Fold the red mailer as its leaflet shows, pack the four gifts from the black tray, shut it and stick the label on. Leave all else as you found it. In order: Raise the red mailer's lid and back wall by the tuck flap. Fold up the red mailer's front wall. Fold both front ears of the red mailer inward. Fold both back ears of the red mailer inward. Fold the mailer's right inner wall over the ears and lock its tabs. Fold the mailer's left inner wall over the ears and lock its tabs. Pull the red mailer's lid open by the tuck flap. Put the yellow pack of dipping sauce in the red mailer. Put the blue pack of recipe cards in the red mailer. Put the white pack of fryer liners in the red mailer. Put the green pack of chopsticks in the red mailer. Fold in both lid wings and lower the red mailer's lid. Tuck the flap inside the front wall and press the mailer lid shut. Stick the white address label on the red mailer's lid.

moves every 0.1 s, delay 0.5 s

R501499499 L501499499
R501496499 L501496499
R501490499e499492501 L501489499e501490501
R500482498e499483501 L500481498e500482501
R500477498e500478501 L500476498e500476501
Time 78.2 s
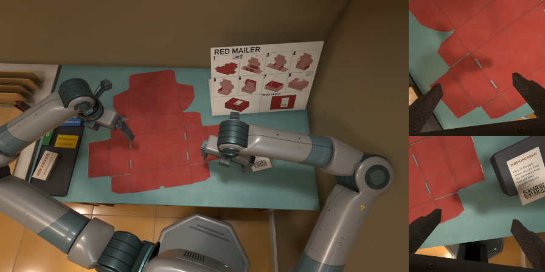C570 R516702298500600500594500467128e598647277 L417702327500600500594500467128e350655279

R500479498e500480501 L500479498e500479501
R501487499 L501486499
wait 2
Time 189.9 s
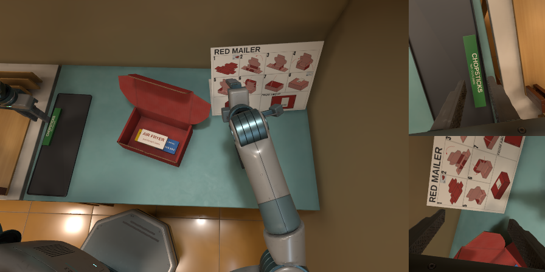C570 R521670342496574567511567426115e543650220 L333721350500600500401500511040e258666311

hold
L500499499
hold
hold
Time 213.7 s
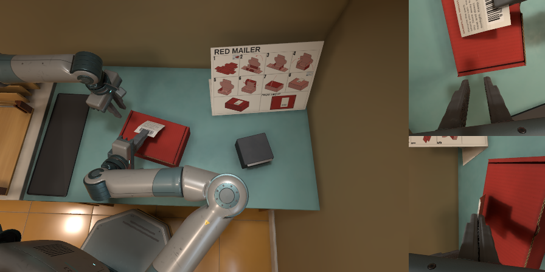C570 R446701327526557578482582446000e511652266 L422703347500600500467500406027e340636339

R498525494e494501505 L531533486
R499516498e497497502 L519534491
R499507498 L508528495
L501517498
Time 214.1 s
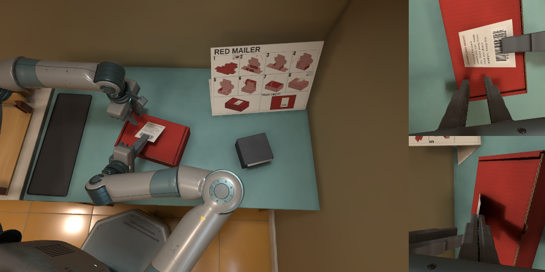C570 R445707323526557578482582446000e509652268 L439706340500600500469500405027e356637337

hold
hold
R499497499
R499494498500500500512
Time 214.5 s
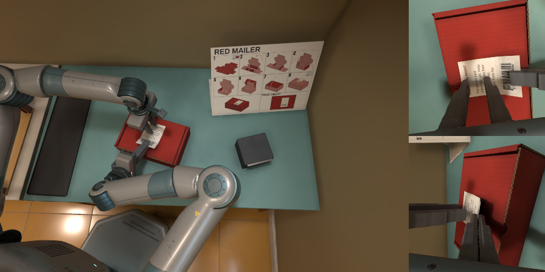C570 R444715321526557578482582446000e507652269 L449717336500600500469499405027e364643337

R496488489
R496482479498499501500e499478493 L500503499501499500500
R512474470487499504500e524464467 L499495499
R534470470476500507513e550460439 L498486496
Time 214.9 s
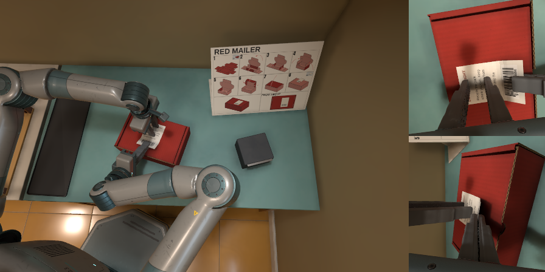C570 R444716321526557578482582446000e507652270 L449719336500600500469500405027e364644338

R551468468470501510500 L495479487
R558469464471500510517 L493477476
R562473463476500509500 L491490472
R564478463481500507519 L492506475
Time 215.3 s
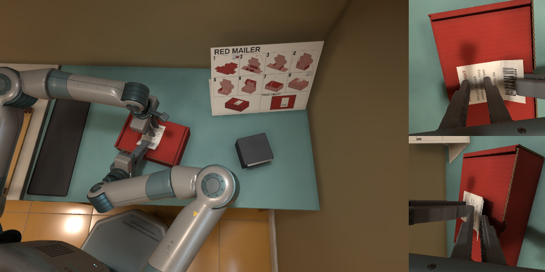C570 R443713318525558578482582445012e507649269 L449719336500600500469500405026e364644338

R566482464483500506500e540510427 L494519485
R564484465485500505519e531511435 L497524493
R546488475489500503500e519508456 L498517498
R523493486
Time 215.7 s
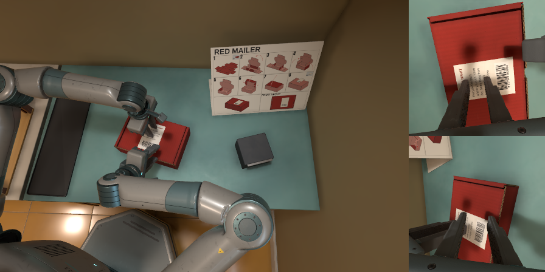C570 R461702306518583553475556421042e530637238 L447714331500600500469500405027e362639337

hold
L498504499
hold
hold
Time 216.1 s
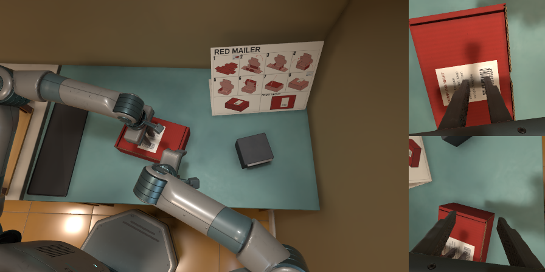C570 R484695293511593536471537412080e542641214 L446719326500600500469500405027e362642338

L490483498501501500500
L478464498503501499504e478477496
L459455497506500498500e458467495
L443461495509500497512
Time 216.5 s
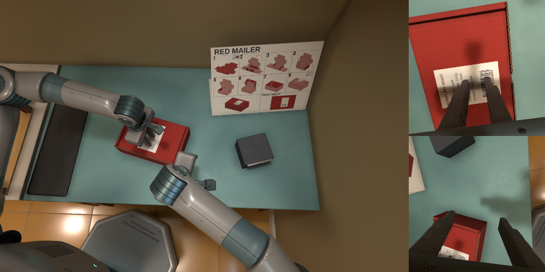C570 R487694291510594533471534411080e543641213 L446720326500600501469501405027e362642338

L432472494511500497500
L429477495512500496512
L429479495512500496500e430484488
L429478495512500497525
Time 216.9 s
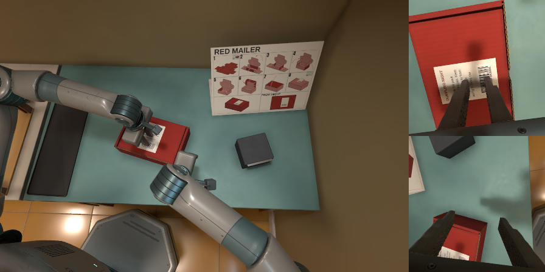C570 R487695291510594533471534411080e542641213 L444716326501600502469502405031e359639337

L429478494512500497500
L433479494511500497500
L453486496508499498500
L476493498
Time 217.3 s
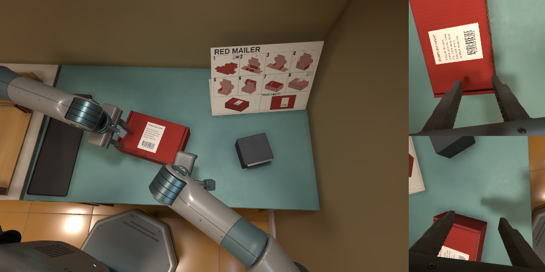C570 R487694291511594533471534411080e542641213 L419703324506598517469518406055e330627334

hold
hold
hold
hold
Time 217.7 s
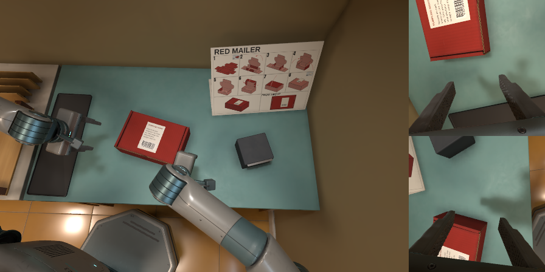C570 R487694291511594533471534411080e542641213 L398696323511595529470531410080e311625330

hold
L499498499
hold
hold
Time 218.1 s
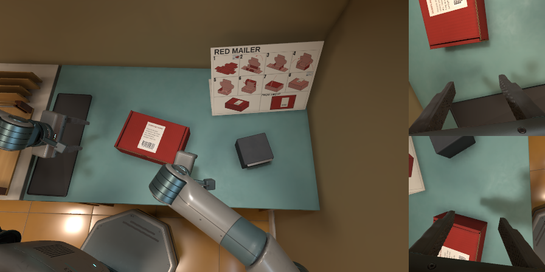C570 R487695291511594533471534411080e542641213 L392695322511594533471534411080e305625328

hold
hold
hold
hold
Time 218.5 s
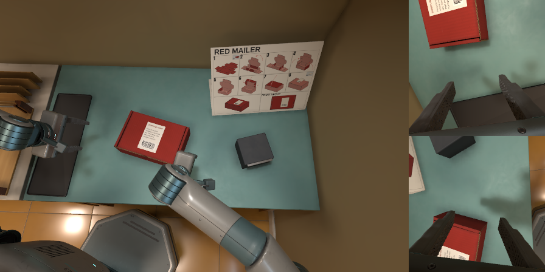C570 R487694291511594533471534411080e542641213 L392695322511594533471534411080e305625328

hold
hold
hold
hold
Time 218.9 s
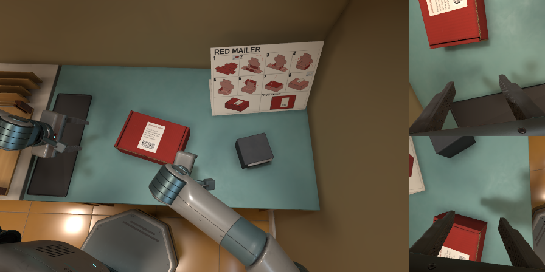C570 R487694291511594533471534411080e542641213 L392694322511594533471534411080e305625328

hold
hold
hold
hold
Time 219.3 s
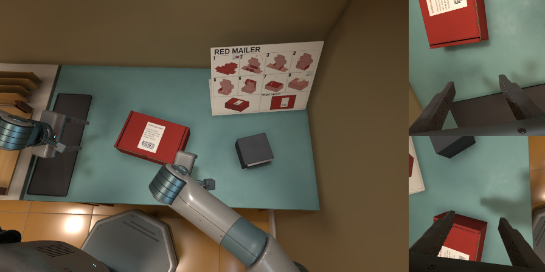C570 R487694291511594533471534411080e542641213 L392694322511594533471534411080e305625328

done
